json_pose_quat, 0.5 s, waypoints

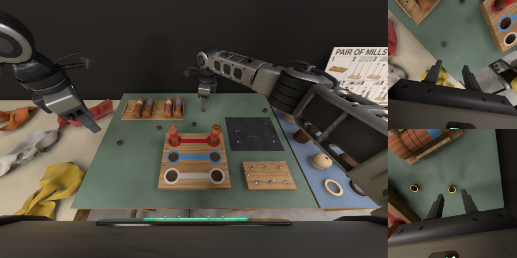R 569 -50 53, 0 0 -100, 98 -20 0, 42. L 340 291 196, 0 0 -100, -76 -64 0, 50. Base. Head 0 55. Camera 112 0 485, 57 0 -82, 0 -100 0
{"right": {"position": [0.569, -0.050, 0.053], "rotation": [0.000, 0.776, 0.631, -0.002], "gripper": 0.042}, "left": {"position": [0.340, 0.291, 0.196], "rotation": [0.001, -0.907, 0.422, -0.001], "gripper": 0.050}, "base": [0.000, 0.000, 0.000], "head": [0.001, 0.959]}

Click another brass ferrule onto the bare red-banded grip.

{"right": {"position": [0.569, -0.049, 0.013]}}
